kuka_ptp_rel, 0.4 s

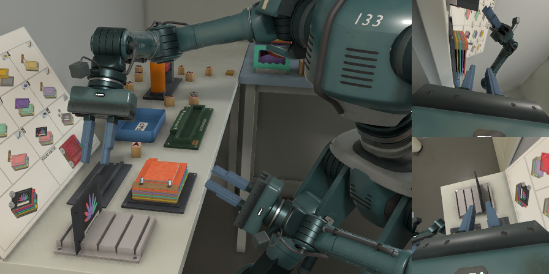R joints 68 41 -63 98 -105 70 -1, 552 -112 131, 35 44 -83, 79 -61 1, 24. L joints 23 31 -87 106 67 44 39, 334 -65 55, 58 -73 35, -31 20 93, 24. Torso joints 343. Base. Camera 753 637 517, -45 -79 -42, -87 48 2

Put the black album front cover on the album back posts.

R: PTP_REL {A1 -0.28, A2 -0.39, A3 -0.19, A4 -0.62, A5 -0.31, A6 -0.40, A7 -0.28}
R: GRIP(20.2)
